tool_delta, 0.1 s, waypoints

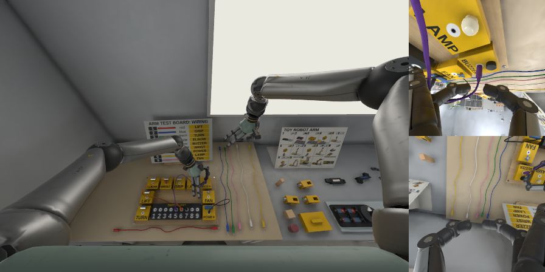R 214 558 461, 0 100 0, -97 0 -25, 16, tips 0 -18 129, 23 103 129, 0 16 130, -23 103 129. L 10 771 323, 53 79 -31, 47 3 88, 20, tips 0 20 129, 23 -99 133, 0 -18 130, -23 -103 129. Base. Head 0 49. Camera 846, 0 75 66, 100 0 0

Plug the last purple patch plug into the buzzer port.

R500500500500500501501t500500500i500500500m500500500r500500500 L497520467499521500497t500499500i500496496m500500501r500500500 B500500500 E501500
